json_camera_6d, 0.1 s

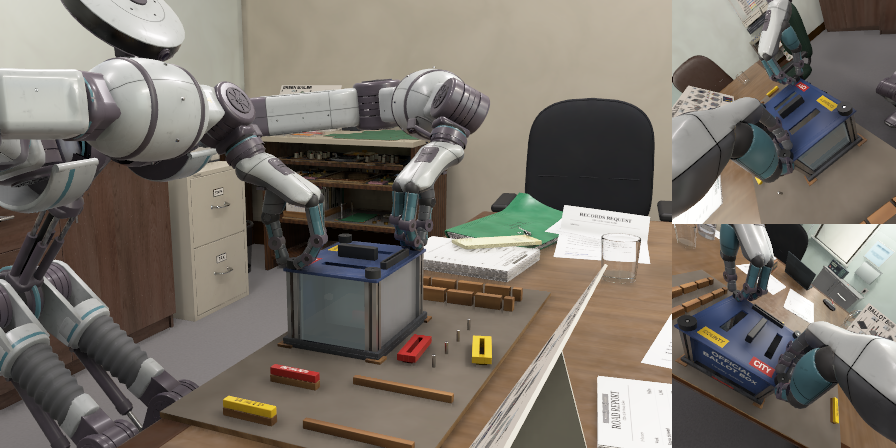R -69 49 1234, 0 97 23, 91 10 -41, 16, tips 20 39 153, 34 74 154, 9 75 154. L 142 23 1339, 2 98 21, 59 -18 79, 14, tips 23 -40 153, 34 -74 154, 9 -75 155. Base. Camera 1223, -1 -98 -21
{"right": {"position": [-0.069, 0.049, 1.234], "rotation": [0.418, -0.211, 0.883, 0.908, 0.099, -0.406], "gripper": 0.016, "thumb": [0.020, 0.039, 0.153], "index": [0.034, 0.074, 0.154], "middle": [0.009, 0.075, 0.154]}, "left": {"position": [0.142, 0.023, 1.339], "rotation": [-0.806, -0.108, 0.583, 0.592, -0.181, 0.785], "gripper": 0.014, "thumb": [0.023, -0.040, 0.153], "index": [0.034, -0.074, 0.154], "middle": [0.009, -0.075, 0.155]}, "base": [0.000, 0.000, 0.000]}

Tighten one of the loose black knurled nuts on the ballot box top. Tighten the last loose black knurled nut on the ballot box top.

{"right": {"position": [-0.068, 0.049, 1.235], "rotation": [0.780, -0.140, 0.610, 0.626, 0.171, -0.761], "gripper": 0.001, "thumb": [0.024, 0.049, 0.151], "index": [0.033, 0.070, 0.153], "middle": [0.009, 0.071, 0.153]}, "left": {"position": [0.143, 0.023, 1.338], "rotation": [-0.452, -0.184, 0.873, 0.892, -0.105, 0.440], "gripper": 0.000, "thumb": [0.021, -0.050, 0.151], "index": [0.033, -0.071, 0.153], "middle": [0.009, -0.071, 0.153]}, "base": [0.000, 0.000, 0.000]}
